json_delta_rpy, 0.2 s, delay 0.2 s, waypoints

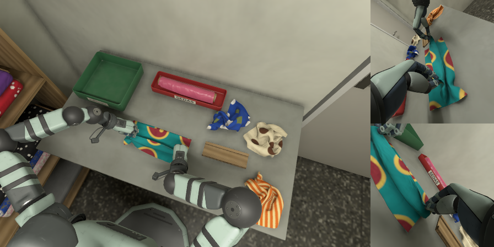R 462 -59 61, 25 6 -97, 93 25 26, 0, tips 11 37 105, 15 44 106, 3 42 106, -10 39 102. L 467 167 62, 3 -5 -100, -31 95 -5, 0, tips 13 -37 103, 18 -49 105, 3 -47 104, -11 -44 102. Base. Camera 220 -182 957, 39 15 -91, 34 -94 -1

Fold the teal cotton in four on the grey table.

{"right": {"position": {"x": -14.1, "y": -5.1, "z": -15.0}, "rotation": {"roll": 1.0, "pitch": -4.9, "yaw": -0.5}, "thumb": {"thumb_x": 3.0, "thumb_y": 18.5, "thumb_z": -7.9}, "index": {"index_x": 1.2, "index_y": -11.8, "index_z": -4.8}, "middle": {"middle_x": 1.0, "middle_y": -6.4, "middle_z": -3.6}, "ring": {"ring_x": 0.0, "ring_y": -0.1, "ring_z": 0.0}}, "left": {"position": {"x": -9.4, "y": -3.4, "z": -15.0}, "grip": 0.01, "thumb": {"thumb_x": 0.4, "thumb_y": -7.8, "thumb_z": -3.1}, "index": {"index_x": -0.5, "index_y": 7.8, "index_z": -3.0}, "middle": {"middle_x": 0.2, "middle_y": 0.6, "middle_z": 0.1}, "ring": {"ring_x": 0.0, "ring_y": -0.3, "ring_z": 0.0}}, "base": {"forward": 0.4, "left": 0.3, "turn_left": 0.0}}
